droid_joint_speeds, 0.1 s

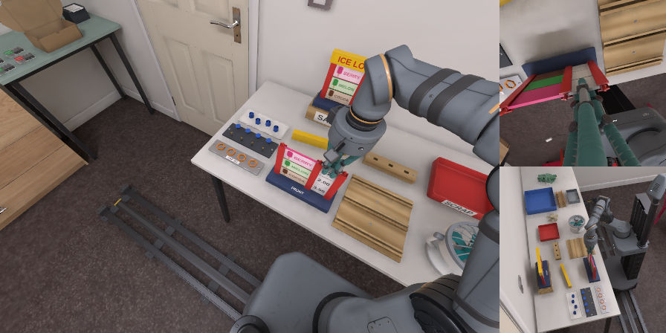R joints 44 -97 18 87 -26 89 -2, 385 180 167, 0 0 -100, 50 -87 0, 12. Torso joints 649. Base. Camera -1 206 670, 46 29 -84, 54 -84 0

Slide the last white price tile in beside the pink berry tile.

[0.00, 0.00, 0.00, 0.01, 0.00, -0.01, -0.04, 0.94, 0.000, 0.000, 0.000, 0.00]
